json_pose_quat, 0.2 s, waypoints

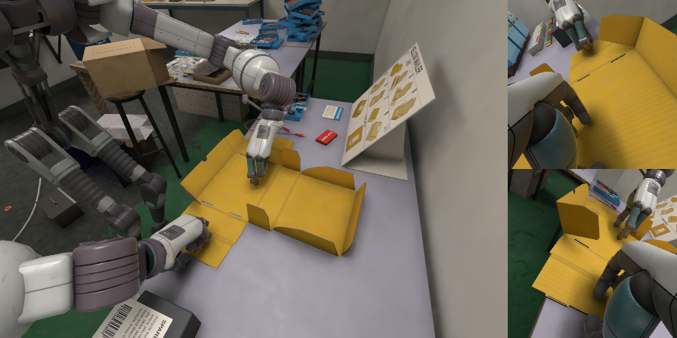R 622 -228 -1, 2 11 -99, 18 98 11, 14, tips 24 34 132, 26 81 134, 8 54 93. L 689 67 17, 1 -2 -100, -3 100 -2, 39, tips 21 -18 146, 22 -100 149, 9 -54 93. Base. Camera 878 -413 533, -29 66 -70, 93 36 -5
{"right": {"position": [0.622, -0.228, -0.001], "rotation": [0.006, 0.089, 0.995, 0.054], "gripper": 0.014, "thumb": [0.024, 0.034, 0.132], "index": [0.026, 0.081, 0.134], "middle": [0.008, 0.054, 0.093]}, "left": {"position": [0.689, 0.067, 0.017], "rotation": [0.007, -0.015, 1.000, -0.008], "gripper": 0.039, "thumb": [0.021, -0.018, 0.146], "index": [0.022, -0.100, 0.149], "middle": [0.009, -0.054, 0.093]}, "base": [0.000, 0.000, 0.000]}

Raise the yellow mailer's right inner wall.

{"right": {"position": [0.624, -0.217, -0.009], "rotation": [0.003, 0.089, 0.995, 0.055], "gripper": 0.018, "thumb": [0.024, 0.031, 0.135], "index": [0.025, 0.086, 0.136]}, "left": {"position": [0.687, 0.068, -0.001], "rotation": [-0.002, -0.009, 1.000, -0.002], "gripper": 0.035, "thumb": [0.020, -0.018, 0.146], "index": [0.022, -0.095, 0.149]}, "base": [-0.001, 0.000, 0.000]}
